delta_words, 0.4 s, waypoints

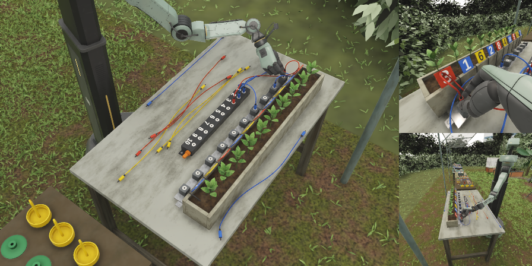R 410 1392 1532, 66 75 -5, -11 2 -99, 0, tips 19 43 148, 22 69 150, 8 53 78, -14 51 69. Base. Camera 2270, 0 77 63, 100 0 0

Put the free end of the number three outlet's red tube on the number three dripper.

R down 5 tipaway 4 tipright 1t501504499i501495498m500500500r500501499 B500500500
